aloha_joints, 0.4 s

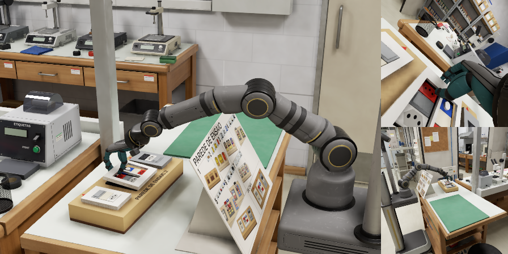R joints -22 49 -18 68 -4 22 24, 694 95 86, 14 -2 -99, 98 -10 15, 19, tips 12 23 104, 18 54 105, 3 55 105. Torso joints 584. Base. Camera 31 1340 793, 29 -88 -38, -95 -32 0
[-0.378, 0.851, -0.314, 1.179, -0.077, 0.383, 0.421, 0.23, 0.012, 0.023, 0.104, 0.018, 0.054, 0.105, 0.003, 0.055, 0.105, 0.584, 0.000, 0.000, 0.000]

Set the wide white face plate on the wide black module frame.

[-0.405, 0.846, -0.348, 1.192, -0.081, 0.370, 0.460, 0.05, 0.015, 0.042, 0.098, 0.017, 0.041, 0.101, 0.003, 0.049, 0.103, 0.584, 0.000, 0.000, 0.000]
